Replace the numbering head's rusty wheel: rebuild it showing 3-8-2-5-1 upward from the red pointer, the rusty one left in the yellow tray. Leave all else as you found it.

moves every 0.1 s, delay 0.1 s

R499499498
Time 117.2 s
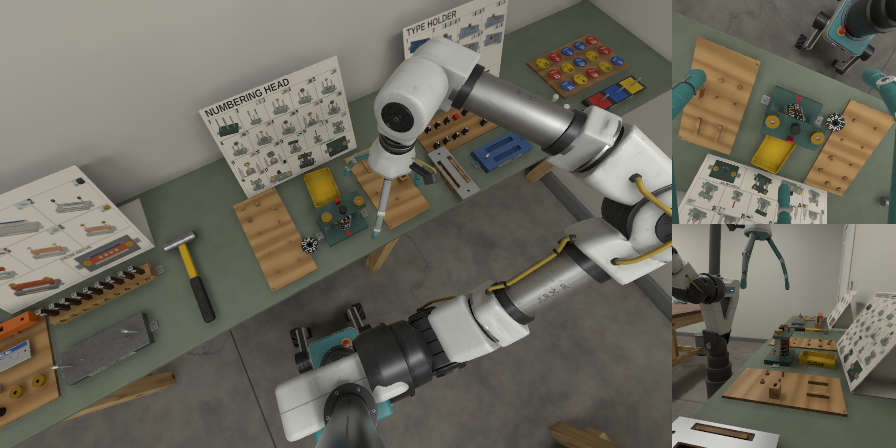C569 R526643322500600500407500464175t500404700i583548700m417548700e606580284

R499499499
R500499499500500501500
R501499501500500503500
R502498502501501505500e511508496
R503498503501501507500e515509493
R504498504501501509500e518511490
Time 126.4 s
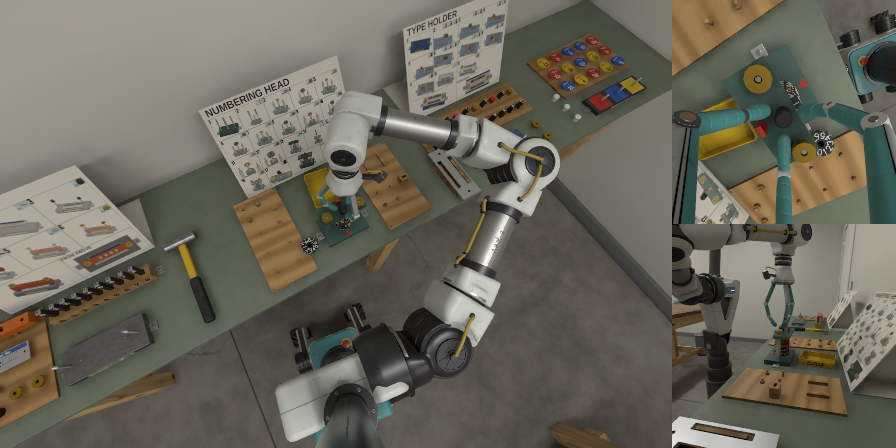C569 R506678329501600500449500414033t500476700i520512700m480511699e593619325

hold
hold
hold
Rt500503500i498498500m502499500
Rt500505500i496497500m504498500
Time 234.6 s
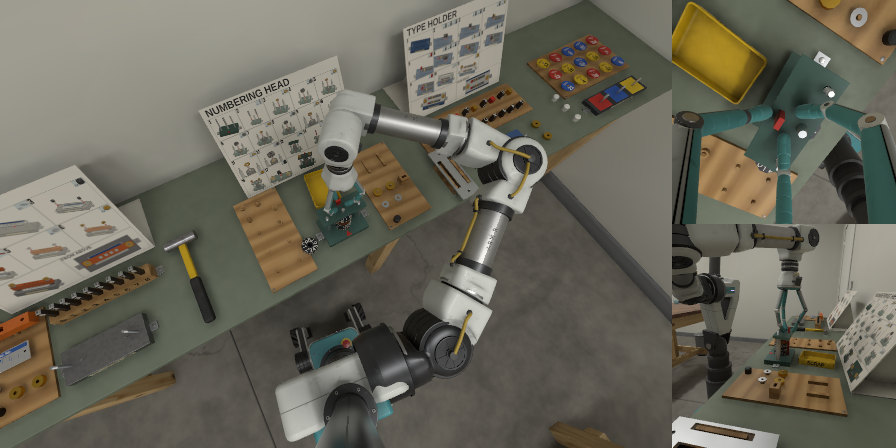C569 R503682335500600500549500413028t500480699i517510700m482510700e590622327

Rt500505500
Rt500505500i495497500m504497500
Rt500505500i495498500m504497500
Rt500505500i495498500m504498500
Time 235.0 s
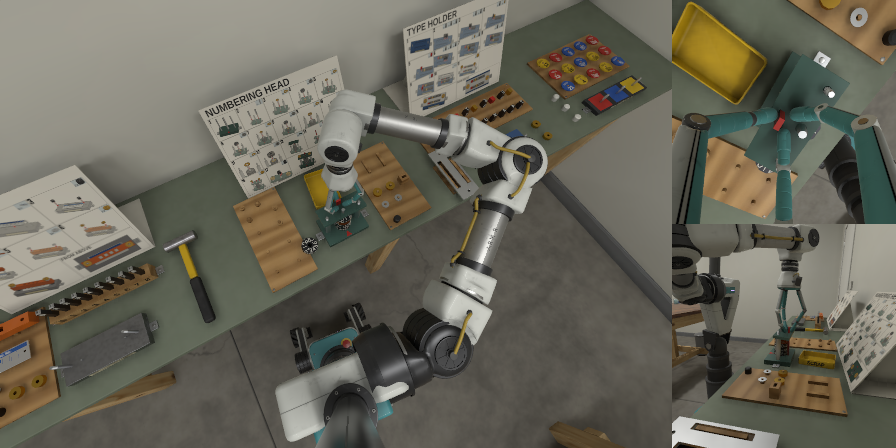C569 R503682335500600500549500413015t500486700i512506700m488507700e590622327

Rt500499500i495497500m505498500
Rt500499500i496497500m505498500
R499499498i495497500m504497500
Rm504497500
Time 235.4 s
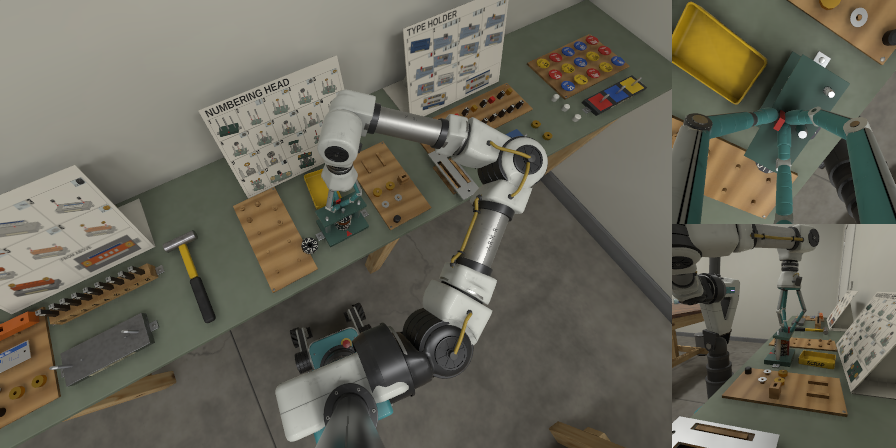C569 R503682335501600500549500413006t500486700i506504700m494504700e590622327

Rt500504498i496498498m504498498
Rt500510497i489494495m511494495
Rt500515494i483490491m517491491
Rt500515495i481489491m518490491
Rt500515495
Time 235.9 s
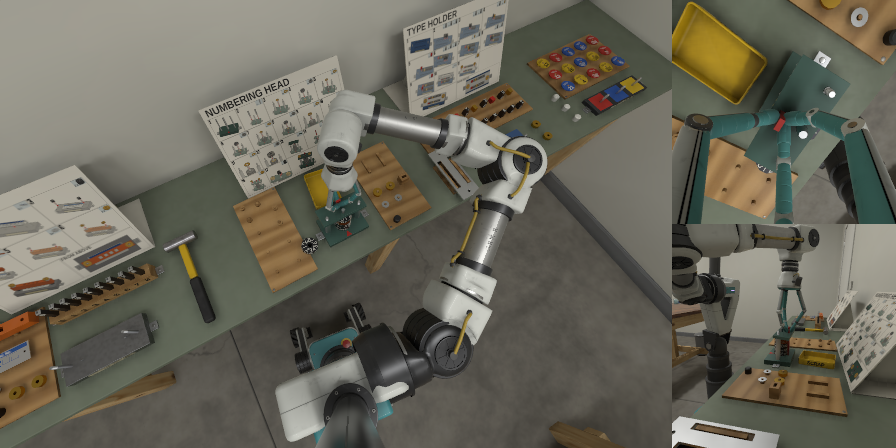C569 R503682335500600500549500413001t500488699i504502699m496502699e590622327

hold
R500497498
R500490498
R500481499
R499468499i482489491
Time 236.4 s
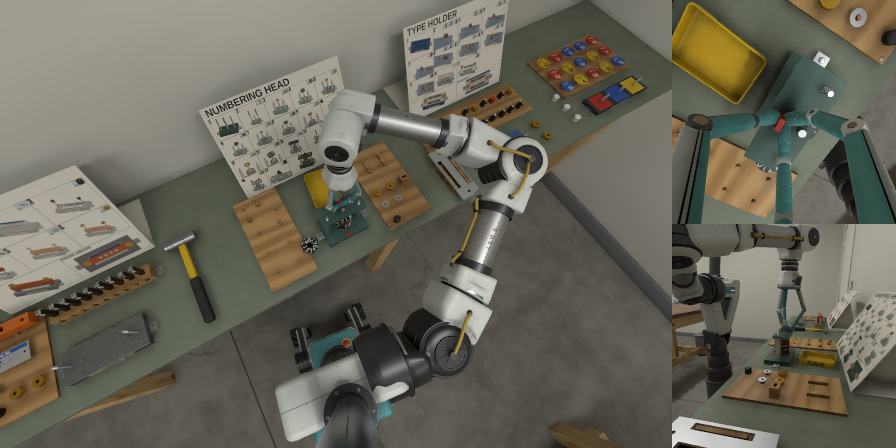C569 R504679335500600500549500413001t500489699i504503699m496503699e590621327

R499458499
R499451499
R499448498
R499448498e494476493
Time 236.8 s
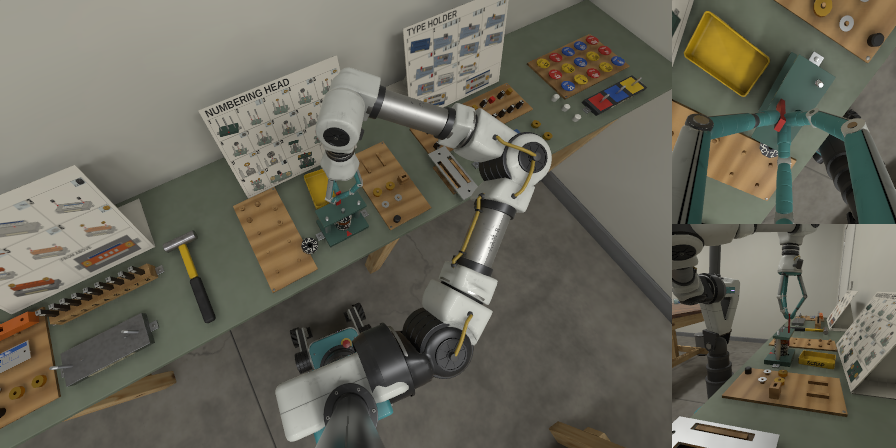C569 R503667335500600500549500413001t500489699i504503699m496503699e589617326

R499448498e497469488
R501448499e499462482
R506450502e503461478
R521463512e514474478
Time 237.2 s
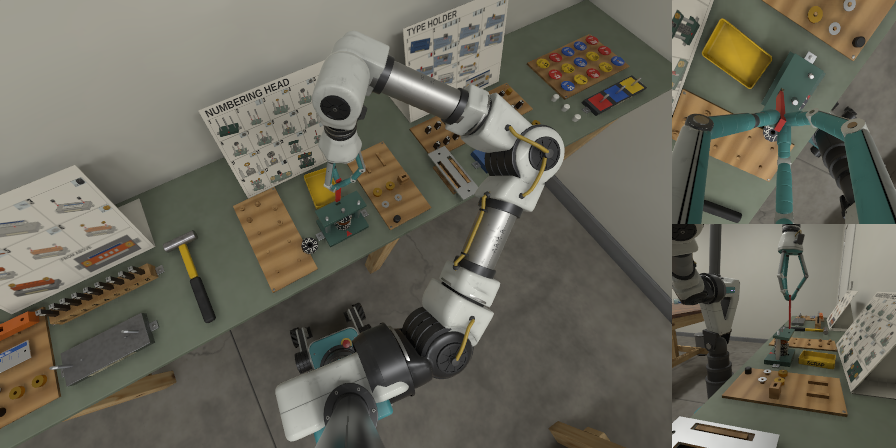C569 R504650335500600500549500413001t500489699i504503699m496503699e587607323

R539477522e528492480
R553491531e537503480
R560496535e539510482
R562498535e536513484
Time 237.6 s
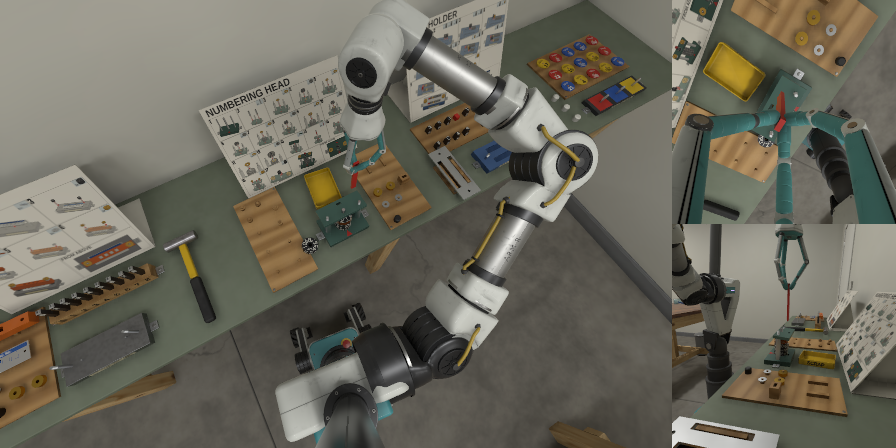C569 R517643343500600500549500413001t500489699i504503699m496503699e594601316

R561498534e532517488
R561499535e528517489
R560500535
R558507533
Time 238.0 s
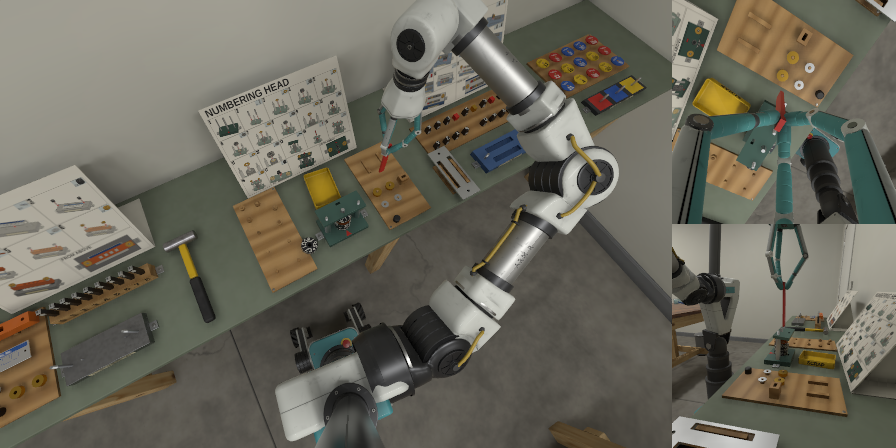C569 R539643357500600500549500413001t500489699i504503699m496503699e606607311

R554516531
R544530525
R532542518
R519551510
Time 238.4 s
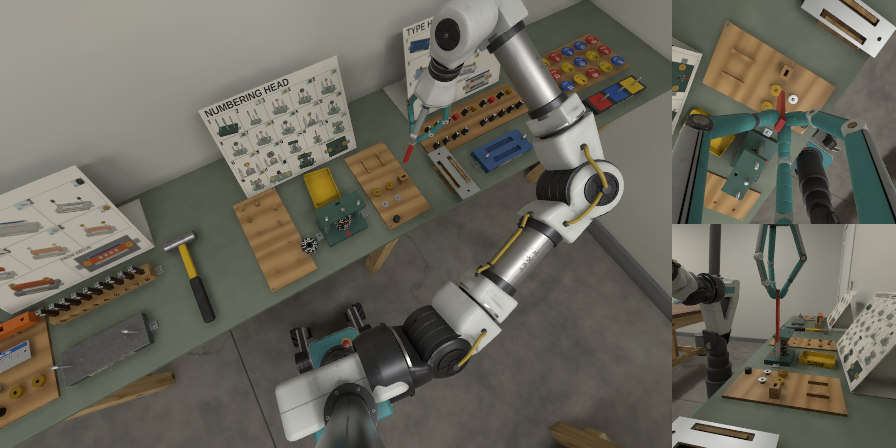C569 R554650366500600500549500413001t500489699i504503699m496503699e611612309

R509554504e517524494
R503549500
R500540498
R499525498
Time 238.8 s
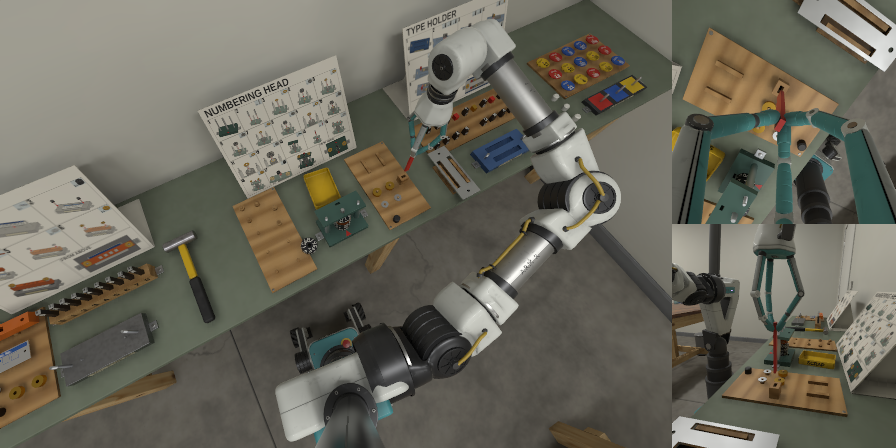C569 R557667368501600500549500413001t500489699i504503699m496503699e616620307

hold
hold
R499499498
hold
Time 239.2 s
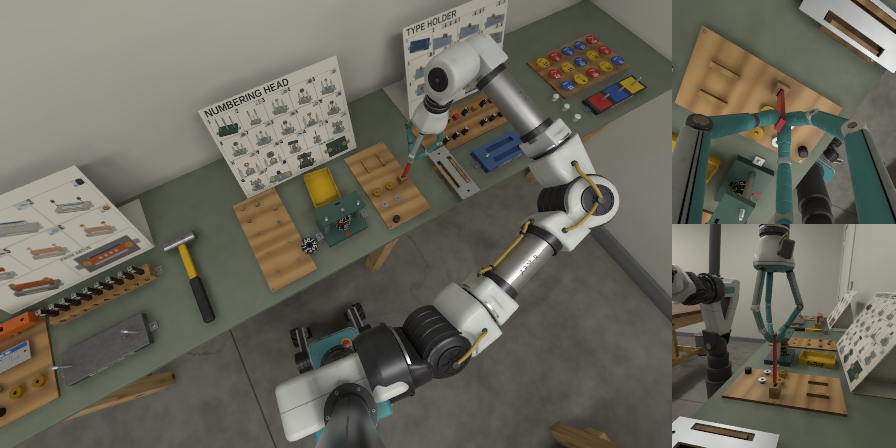C569 R557672368501600500549500413001t500489699i504503699m496503699e618623307

hold
R499500499
R499503499
R499505499
R499506498
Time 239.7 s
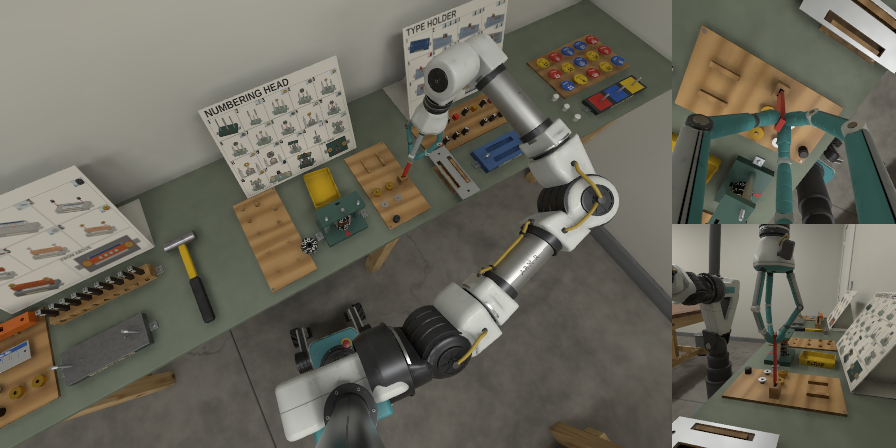C569 R557673368500600500549500413001t500489699i504503699m496503699e618623307

R499507498
R499508498
R499510499
R499512499
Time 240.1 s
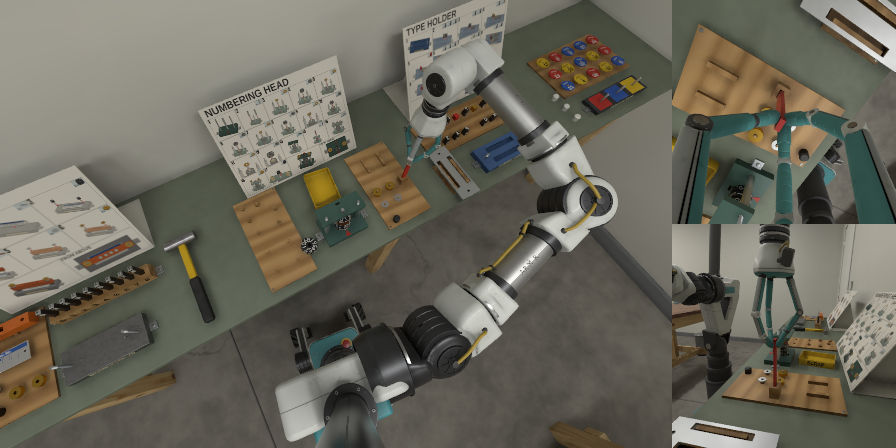C569 R557676368501600500549500413001t500489699i504503699m496503699e618624307

R499513499
R499512498
R500508498
hold
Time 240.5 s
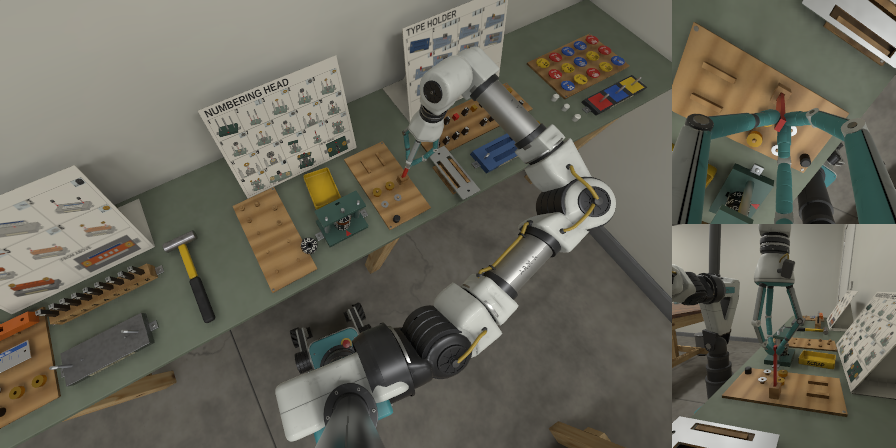C569 R557681368501600500549500413001t500489699i504503699m496503699e619626307

hold
R499499499
hold
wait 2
Rt500510497i486492494m513492494
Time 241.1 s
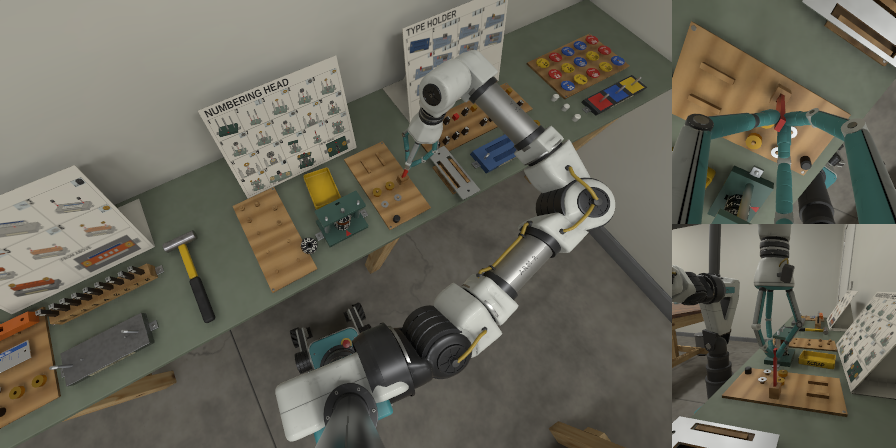C569 R557681368500600500549500413001t500489699i504503699m496503699e619626307

Rt500504499i495497498m505497498
Rt500499500i501500500m499500500
Rt500499500i501501500m499501500
Rt500499500i501501500m499501500
Rt500498500i502501500m498501500
Rt500494500i506503500m494503500
Rt500489500i513507500m488507500
Rt500490500i513507500m488507500
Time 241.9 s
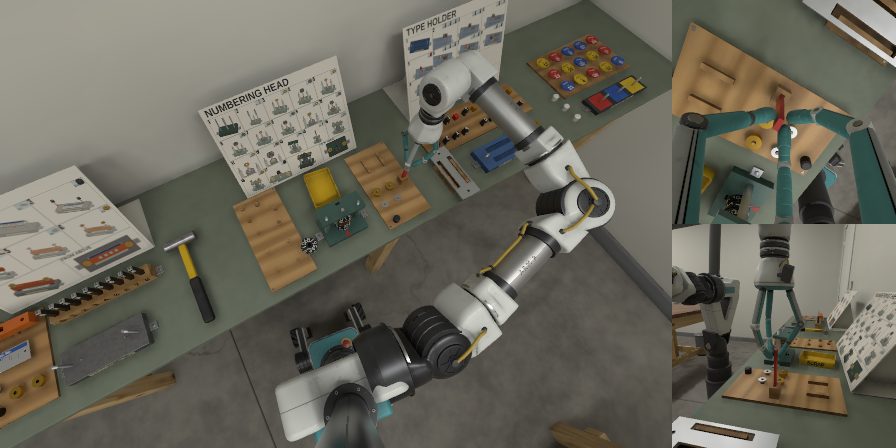C569 R557681368500600500549500413021t500479699i512508700m487508699e619626307

Rt500495500
Rt500500501
Rt500501500
R499497498t500501500m499500500
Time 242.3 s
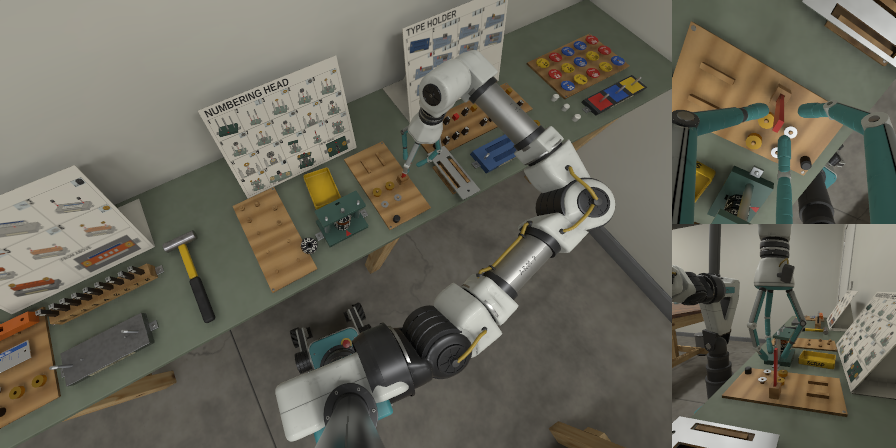C569 R557681368500600500549500413036t500475700i521512700m480512699e619626307

R499489498
R497480497t500497500i503501500m497501500
R488477491t500492500i508504500m493504500
R476479482499500500500t500487500i512507500m488507500e492488504
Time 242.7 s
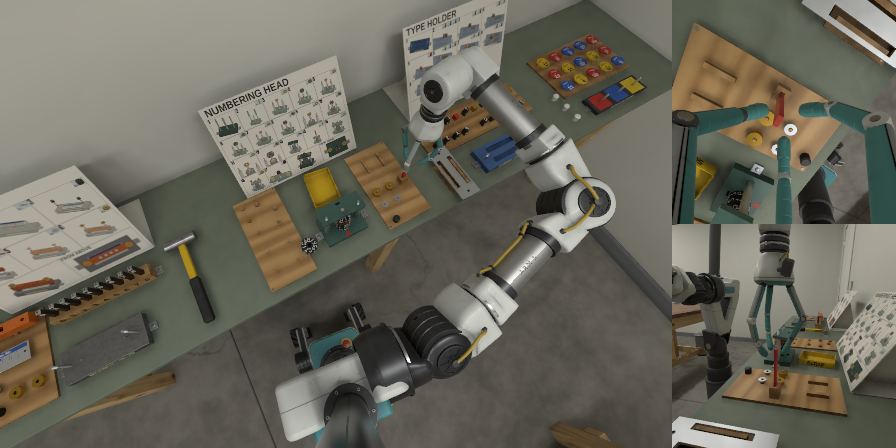C569 R557678368500600500549500413040t500473699i523513700m477513699e619626307

R462486472498500499500t500485500i514508500m486508500
R453492466t500484500i514508500m485509500
R447496462497500499500t500484500i514508500m486508500
R446498460497500499500t500490500
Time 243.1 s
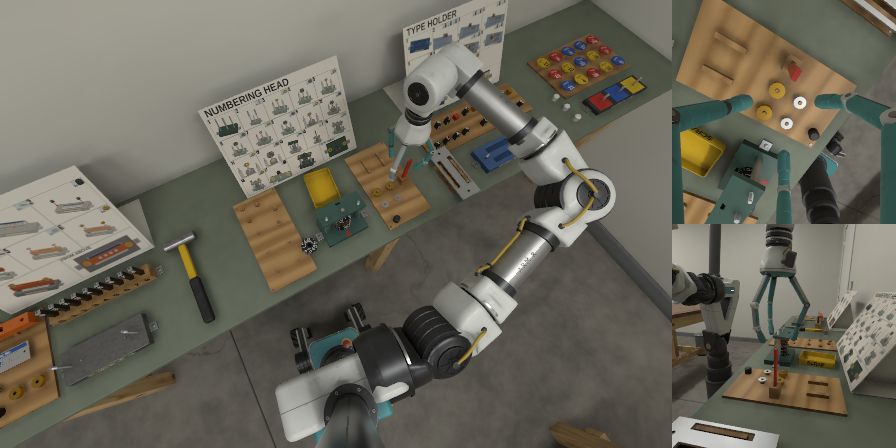C569 R543674358501600499549498413086t500450700i543524700m457525699e614620310

R446499460497500499500e476485515
R446499460497500499500e473483515
R445499460497500499500e470482516
R446499460497500499500e467484517
